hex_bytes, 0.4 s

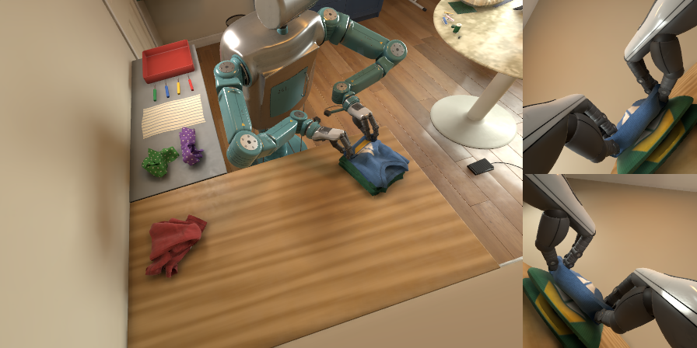R 229 749 557, 56 65 -51, 52 -76 -40, 0, tips 21 35 125, 22 52 126, 3 49 126. L 320 748 626, 35 65 -67, -24 76 61, 2, tips 9 -34 124, 21 -48 125, 2 -54 128. Base. Camera 818, -10 83 55, 99 12 0

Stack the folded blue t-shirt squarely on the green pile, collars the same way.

7FD76E7E87C07F77FDFFF80080080080080080080080080084887F7F783D7F0809FFF800800800800800800800800800800800800
